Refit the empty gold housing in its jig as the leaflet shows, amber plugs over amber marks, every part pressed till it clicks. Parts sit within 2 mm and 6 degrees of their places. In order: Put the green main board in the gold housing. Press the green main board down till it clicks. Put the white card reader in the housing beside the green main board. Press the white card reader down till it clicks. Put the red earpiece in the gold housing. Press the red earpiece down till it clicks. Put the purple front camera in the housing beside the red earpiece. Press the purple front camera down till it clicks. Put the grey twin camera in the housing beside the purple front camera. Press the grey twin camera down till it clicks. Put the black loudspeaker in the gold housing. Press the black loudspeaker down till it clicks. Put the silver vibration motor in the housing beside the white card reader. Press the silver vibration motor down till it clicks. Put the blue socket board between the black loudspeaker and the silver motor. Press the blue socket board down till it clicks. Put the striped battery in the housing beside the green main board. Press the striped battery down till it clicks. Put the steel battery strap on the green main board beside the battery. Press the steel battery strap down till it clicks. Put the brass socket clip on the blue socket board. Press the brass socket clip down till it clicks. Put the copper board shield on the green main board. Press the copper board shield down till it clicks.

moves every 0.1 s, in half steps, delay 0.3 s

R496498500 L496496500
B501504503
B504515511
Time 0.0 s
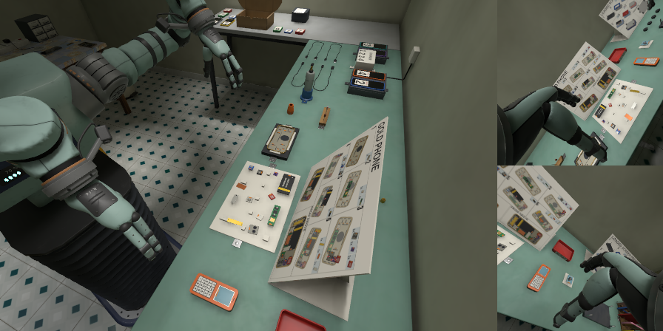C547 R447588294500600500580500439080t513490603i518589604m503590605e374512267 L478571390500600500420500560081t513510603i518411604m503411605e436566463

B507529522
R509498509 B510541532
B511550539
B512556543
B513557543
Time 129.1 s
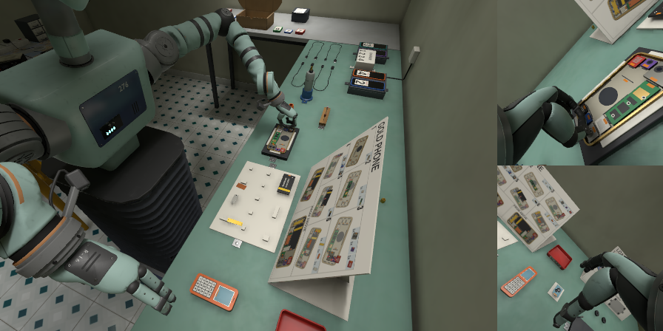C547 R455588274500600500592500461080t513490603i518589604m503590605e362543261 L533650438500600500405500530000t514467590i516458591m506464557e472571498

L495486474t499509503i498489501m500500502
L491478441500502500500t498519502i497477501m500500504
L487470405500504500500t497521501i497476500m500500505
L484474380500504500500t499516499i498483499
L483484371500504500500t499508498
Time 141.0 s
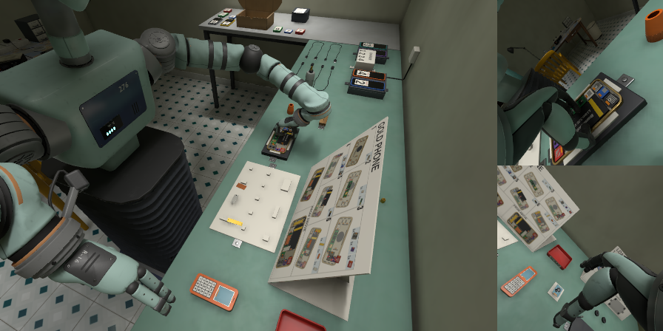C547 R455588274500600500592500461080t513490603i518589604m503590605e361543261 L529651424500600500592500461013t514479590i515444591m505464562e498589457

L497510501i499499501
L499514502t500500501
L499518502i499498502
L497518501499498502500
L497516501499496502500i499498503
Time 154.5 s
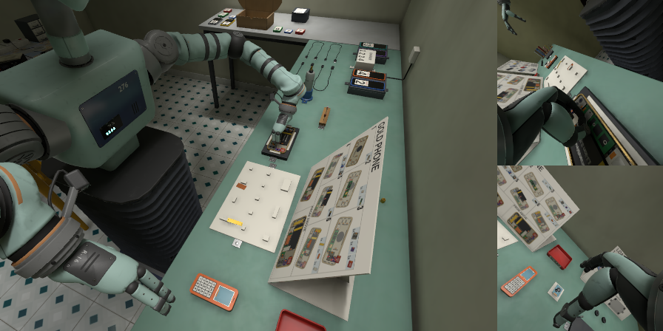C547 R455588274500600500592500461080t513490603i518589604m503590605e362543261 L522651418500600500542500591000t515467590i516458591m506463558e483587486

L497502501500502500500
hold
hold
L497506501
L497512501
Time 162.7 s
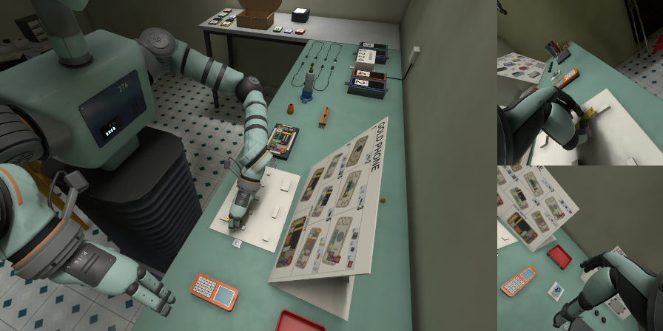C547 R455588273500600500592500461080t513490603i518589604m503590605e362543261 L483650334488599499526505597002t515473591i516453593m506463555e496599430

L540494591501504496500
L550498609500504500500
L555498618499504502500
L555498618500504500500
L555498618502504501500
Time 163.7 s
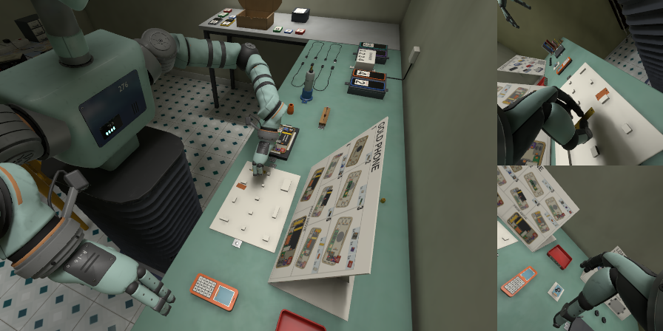C547 R455588273500600500592500461080t513490603i518589604m503590605e361543261 L506645381500600500531500595002t515473591i516453593m506463555e491588473

L555498618502504501500
L551498612500504500500e480480531
L549498605500504500500
L542500591502504501500
L533504575502504501500
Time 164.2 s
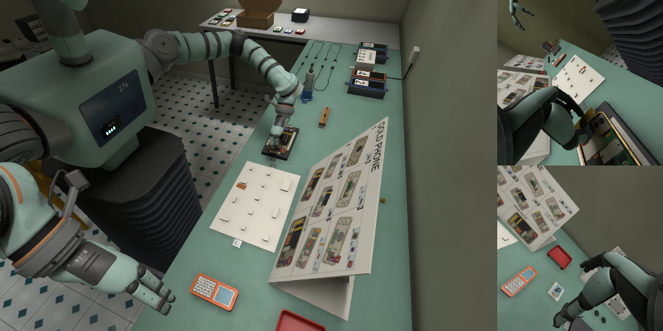C547 R455588274500600500592500461080t513490603i518589604m503590605e362543261 L521645414500600500535500594002t515473591i516453593m506463555e483583487

L526508555
L518512537501502498500
L508510523
L503506510
hold
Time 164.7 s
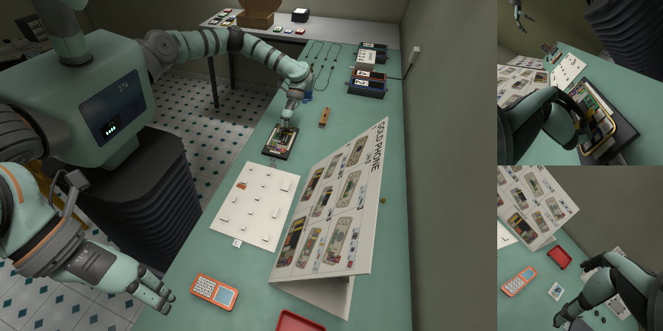C547 R455588274500600500592500461080t513490603i518589604m503590605e362543261 L531647434500600499537501593002t515473591i516453593m506463555e482583488

hold
hold
L497496501
L497498501
L498502499500502500500
L499506497500504500500
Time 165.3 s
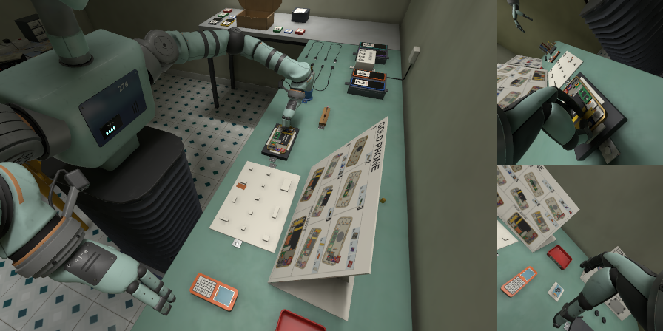C547 R455588274500600500592500461080t513490603i518589604m503590605e362543261 L532648436500600500538500592002t515473591i516453593m506463555e482584488

L499506497
L498506499500502500500
hold
L498498499
hold
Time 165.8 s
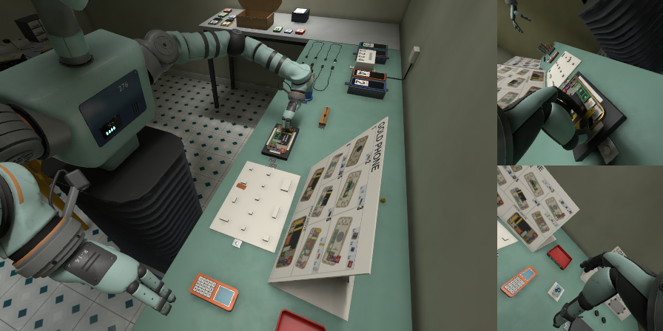C547 R455588274500600500592500461080t513490603i518589604m503590605e362543261 L532651436500600500540500592002t515473591i516453592m506463555e482585487

hold
hold
hold
L496496499
L497496497
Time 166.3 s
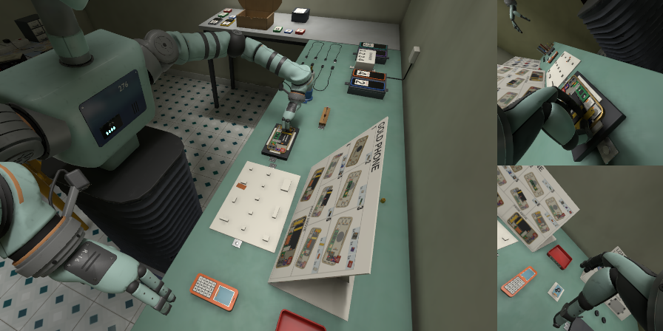C547 R455588274500600500592500461080t513490603i518589604m503590605e362543261 L532651436500600500540500592002t515473591i516454592m506463555e482586487

hold
hold
Lt500497498i500503498m500499499
Lt500499499i500501499m500500499
Lt500501500i500499500m500501500
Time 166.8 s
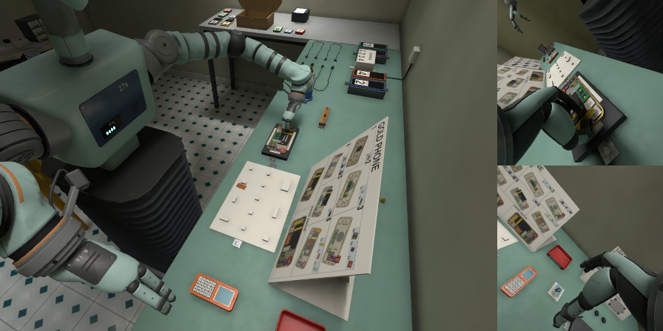C547 R455588274500600500592500461080t513490603i518589604m503590605e362543261 L532651436500600500540500592002t515473591i516454592m506463555e482586487

Lt500501500i500498500m500501501
Lt500502500i500497500m500500501
Lt500503500i500497500
Lt500505500i500496500
hold
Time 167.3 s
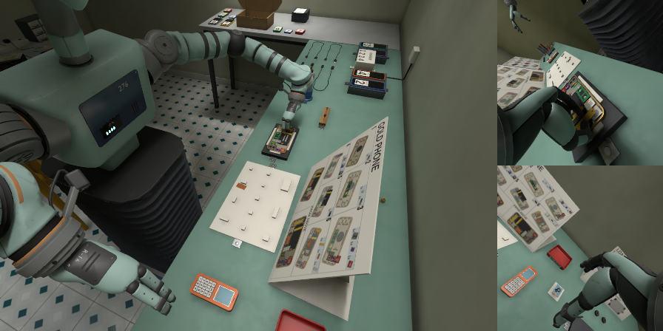C547 R455588274500600500592500461080t513490603i518589604m503590605e362543261 L532651436500600500540500592004t515475591i516453592m506464555e482586487

Lt500501500i499496500m500500502
L499494502t500497500i499497500m500500504
L499492502t500496499m500500505
Lt500496499m500500504
Lm499500503
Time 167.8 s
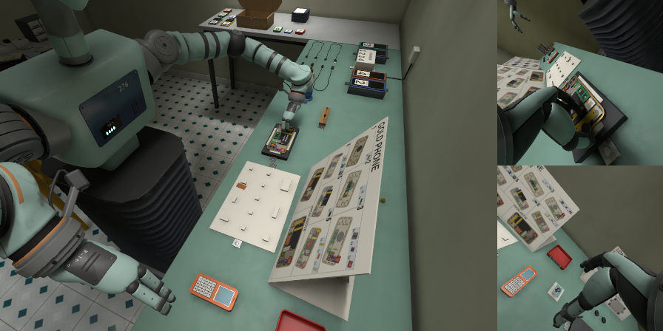C547 R455588274500600500592500461080t513490603i518589604m503590605e362543261 L532650436500600500540500592010t515478591i515448592m506463557e482585487

hold
hold
Lt500496500i501505500m500500501
hold
Li501505500
Lt500498500i500505500
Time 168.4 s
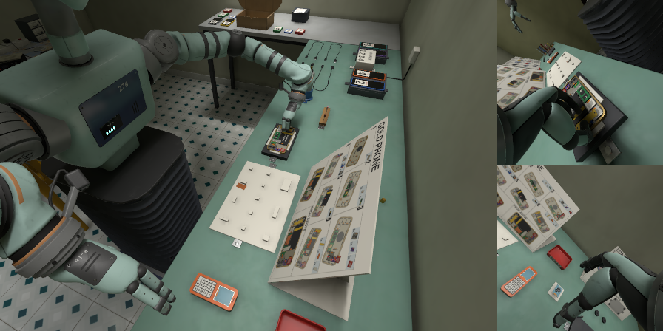C547 R455588274500600500592500461080t513490603i518589604m503590605e362543261 L533650436500600500540500592006t515474590i515447592m505464562e482585487

L499496502t500498500i500505500
Lt500498500i500505500
Lt500497500i501504499
Lt500496500
Lt500496500
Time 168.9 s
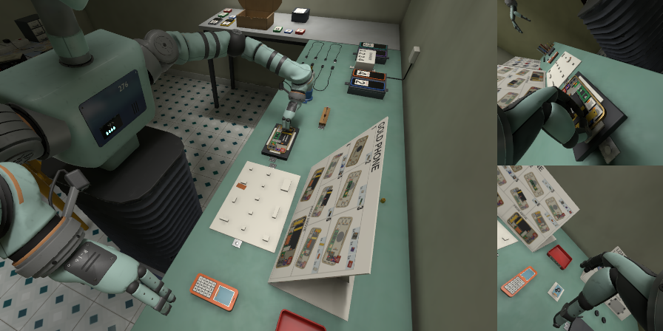C547 R455588274500600500592500461080t513490603i518589604m503590605e362543261 L533650436500600500540500592000t515470591i516455592m505464562e482585487

L499498502t500496500i500501500
L499500502t500500499
Lt500498498i500503498m500500499
L497498501m500500497
L497498501
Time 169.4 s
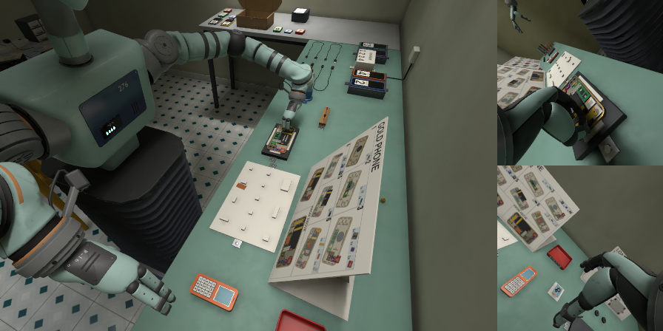C547 R455588274500600500592500461080t513490603i518589604m503590605e362543261 L533650436500600500540500592000t515466591i516457592m505464562e483585487

L497500501m500500497
L498502499m500500498
L498502499m500500498
hold
L499500502500496500500
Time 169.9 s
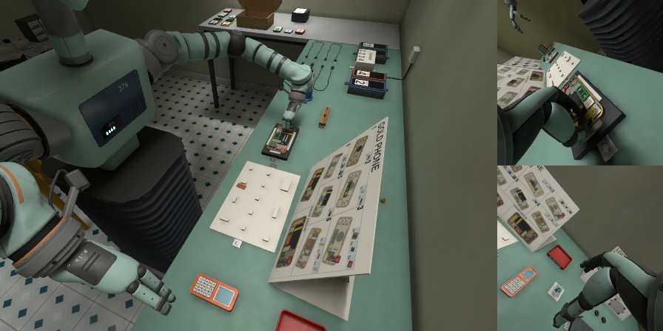C547 R455588274500600500592500461080t513490603i518589604m503590605e362543261 L533651436500600500540500592000t515467590i516458591m505463559e483586487

L499500502500488500500
L499500502500484500500
L499500502500482500500
L497500501500486500500
hold
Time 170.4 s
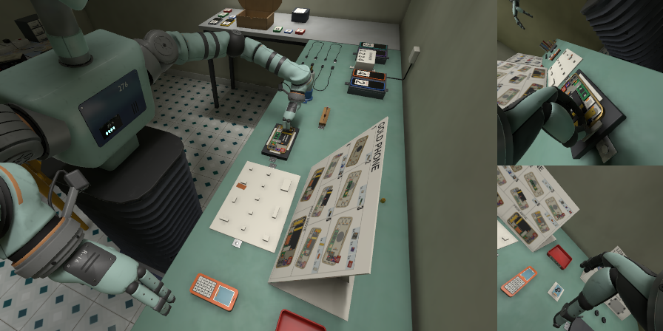C547 R455588274500600500592500461080t513490603i518589604m503590605e362543261 L533651436500600500533500594000t515467590i516458590m505463557e482586488

hold
hold
L497500501500496500500
L499502502500494500500
L500506500
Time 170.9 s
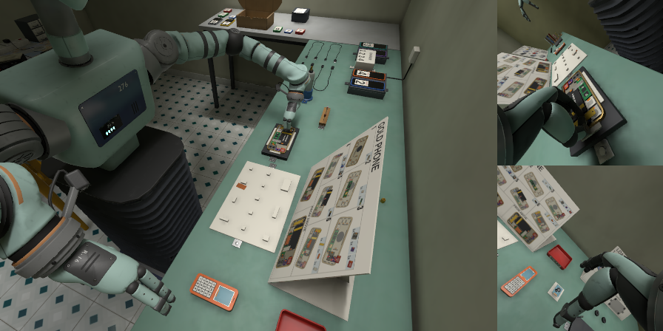C547 R455588274500600500592500461080t513490603i518589604m503590605e362543261 L533651436500600500527500596000t514467590i516458590m505463557e481585489

L498510499
L497516501i500502500
L499520502
hold
hold
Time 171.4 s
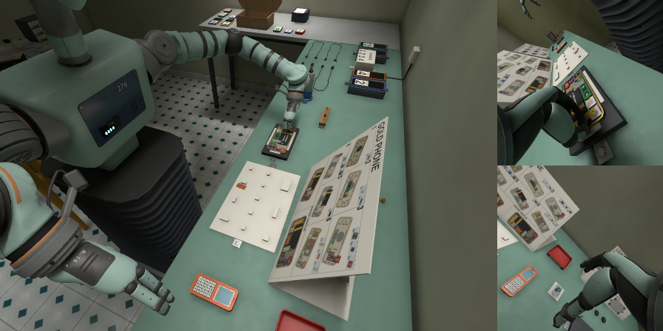C547 R455588274500600500592500461080t513490603i518589604m503590605e362543261 L533651436500600499525500597000t514467589i516458590m505463557e480585489

L499510502
L499502504
L499494504500498500500
L499490502
L497490501
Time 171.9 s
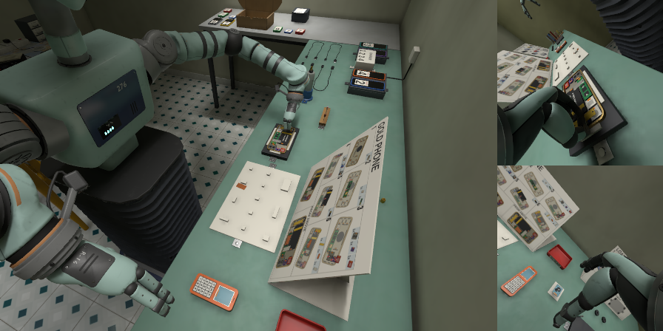C547 R455588273500600500592500461080t513490603i518589604m503590605e362543261 L533651436500600500525500597000t514467589i516458590m505463557e480585489

hold
hold
hold
L498498499
hold
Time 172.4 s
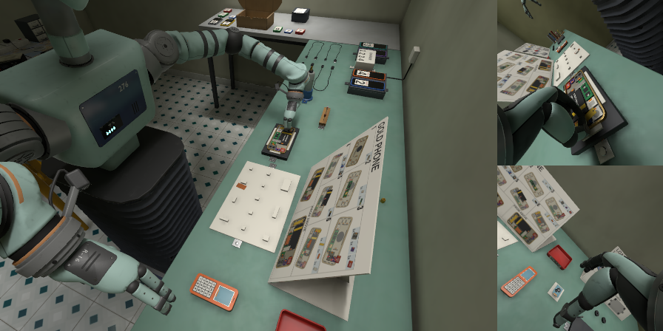C547 R455588274500600500592500461080t513490603i518589604m503590605e362543261 L533650436500600500524500597000t514467590i516458591m505463557e480584490

hold
L496498499
hold
L497500501
hold
L498502499
hold
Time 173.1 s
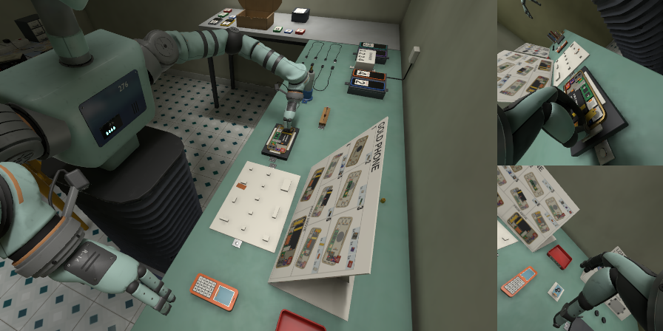C547 R455588274500600500592500461080t513490603i518589604m503590605e362543261 L533651436500600500524500597000t514467590i516458591m505463557e480584490

L497500501500502500500
L497500501500510500500
L498500499500516500500e512502485
L498500499500518500500
L498500499500518500500
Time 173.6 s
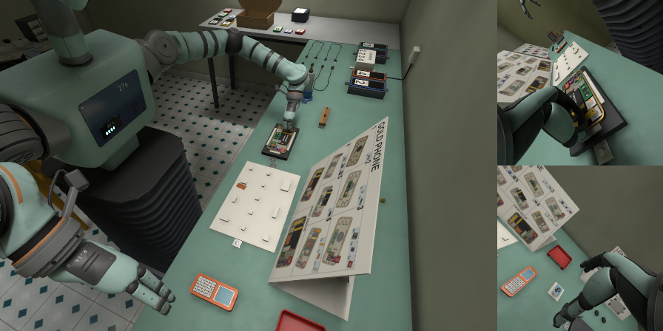C547 R455588274500600500592500461080t513490603i518589604m503590605e362543261 L533651436500600500527500596000t514467590i516458591m505464557e480585489

hold
L499500502500504500500
hold
hold
L497500501501496498500
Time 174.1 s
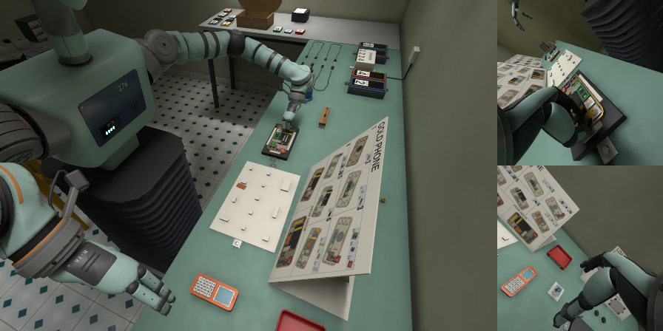C547 R455588274500600500592500461080t513490603i518589604m503590605e362543261 L533651436500600500538501592000t514467590i516458591m505464557e482585487

L497502501501494498500
L499508502500496500500
L500514500
L498520499
L499526502
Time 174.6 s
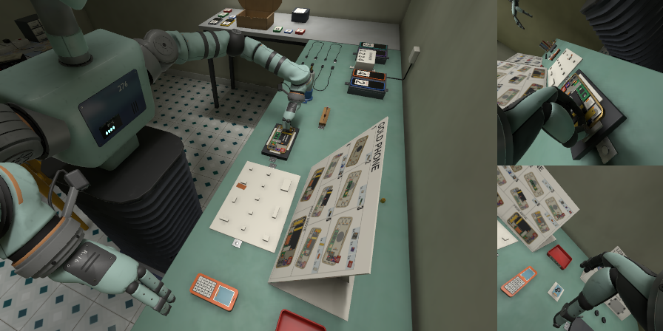C547 R455588274500600500592500461080t513490603i518589604m503590605e362543261 L533651436500600500536500593000t514467589i516458590m505464557e482585487

L499526502
L499522502
L499514502
L499502502
L499494502
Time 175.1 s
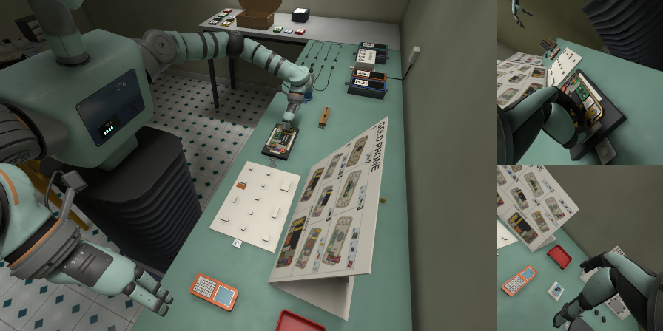C547 R454588273500600500592500461080t513490603i518589604m503590605e362542261 L533652436501600500536500593000t514468588i517459589m505464557e482586487

L499486502
hold
hold
L496494500
hold
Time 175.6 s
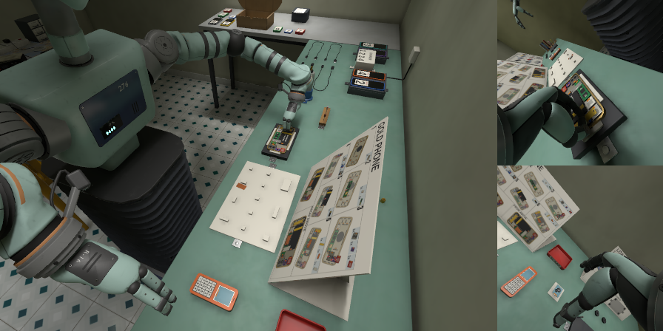C547 R455588274500600500592500461080t513490603i518589604m503590605e362543261 L533650436500600500536500593000t514467590i516458591m505464557e482585488

L498496499
L494494493500506500500
L486488482500514500500
L466478450500530500500
L447472421500546500500
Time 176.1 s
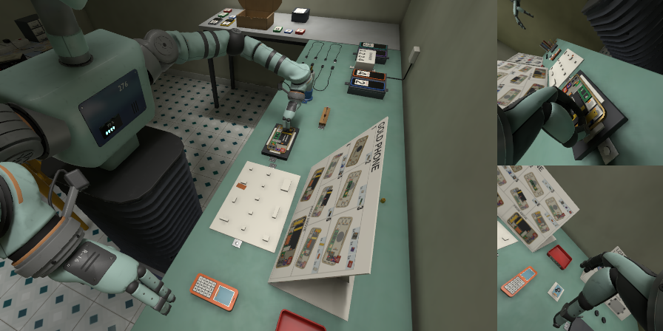C547 R455588274500600500592500461080t513490603i518589604m503590605e362543261 L532650435500600500537500593000t514467590i516458591m505464557e482585488

L435476406500554500500
L430484398500558500500e535512447
L429490395500558500500e541514434
L430494398499558502500
L428496397499558502500
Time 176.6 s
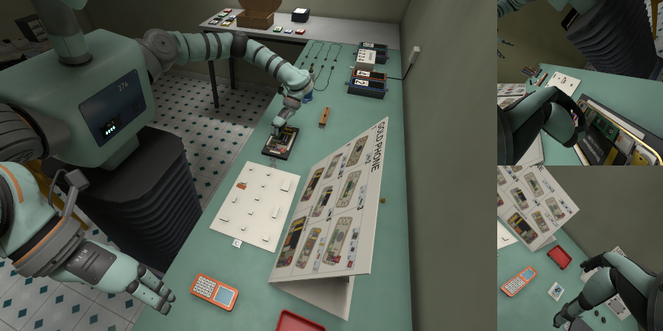C547 R455588274500600500592500461080t513490603i518589604m503590605e362543261 L518645414501600500573500569000t514467590i516458591m505464557e488586479

L429498400500558500500
L432498403500558500500i500501499
L437496409500558500500
L445498421500556500500t500498499
L454500435499554502500
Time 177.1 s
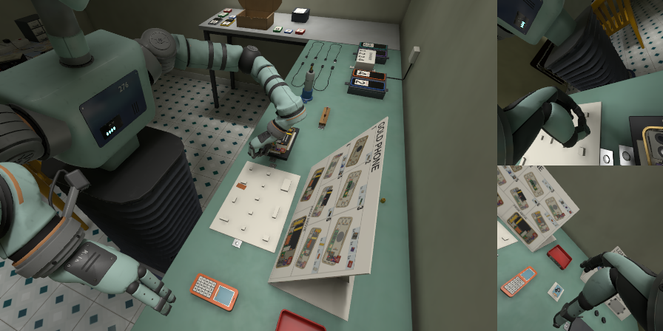C547 R455588274500600500592500461080t513490603i518589604m503590605e362543261 L499645386500600500598500519000t514467590i516458591m505464557e498591454

L467502453497546501500
L476502469498536499500
L485502483500524500500
L493500495500512500500
L497500501
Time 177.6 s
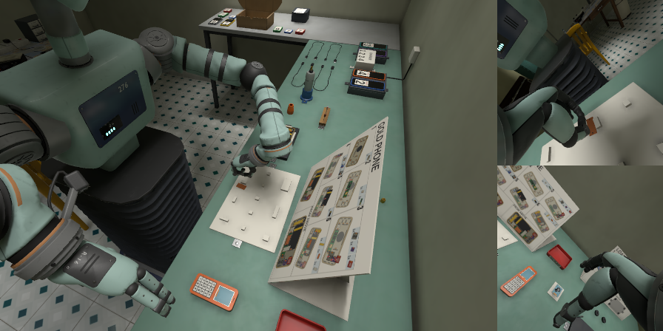C547 R455588273500600500592500461080t513490603i518589604m503590605e362543261 L488645369500600500596500472000t514467590i516458591m505464557e499592431

hold
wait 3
L500498504
Lt501499499
hold
L499498504
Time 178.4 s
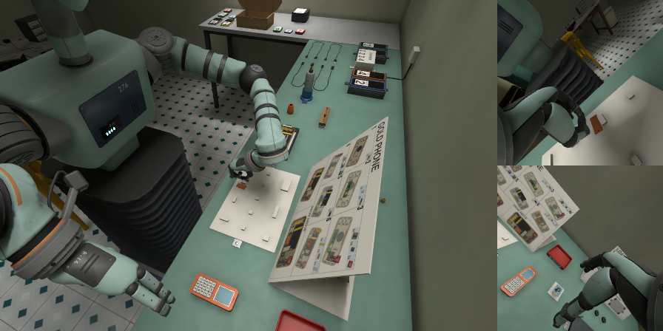C547 R455588273500600500592500461080t513490603i518589604m503590605e361543261 L488646368500600500595500467000t514467590i516458591m505464557e499592428

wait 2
L497508501
L496520500
L496526500
L496528499
L497528501
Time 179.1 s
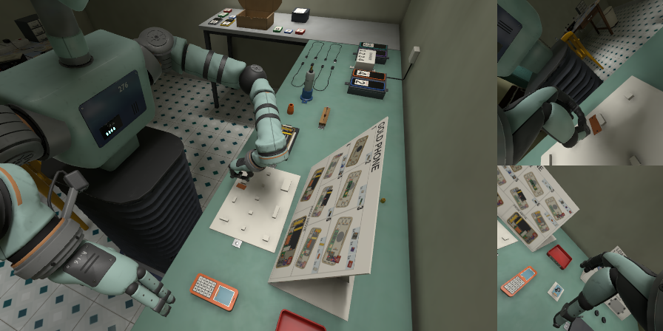C547 R455588273500600500592500461080t513490603i518589604m503590605e361543261 L487648368500600500595500467000t515467590i516458591m505464557e498594428

L497522501
L499512502
L499506502
L502502501
L504500500
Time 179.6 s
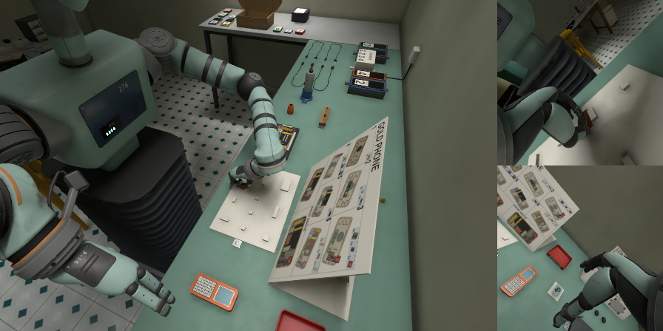C547 R455588273500600500592500461080t513490603i518589604m503590605e361543261 L487655368499600500595501467000t515467590i516458591m505464557e496598427

L508500497t500498500
L509500493
L511500494t500497500i500502500
L511500494
L511500494
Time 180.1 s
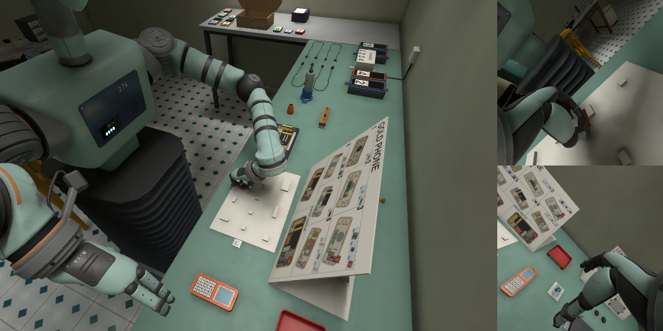C547 R455588273500600500592500461080t513490603i518589604m503590605e362543261 L488656367500600500595501467000t515467590i516458590m505464557e496598425

L511500494
L510500495
L507500498
L502500501
hold
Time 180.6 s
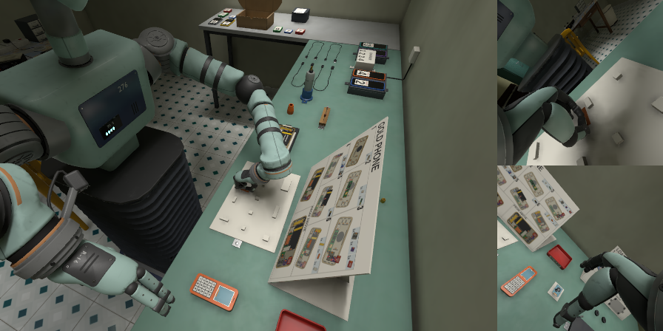C547 R455588273500600500592500461080t513490603i518589604m503590605e362543261 L491656365500600500595501467000t514467590i516458591m505464557e496598422

L499494502
L499488502
hold
L499494502
hold
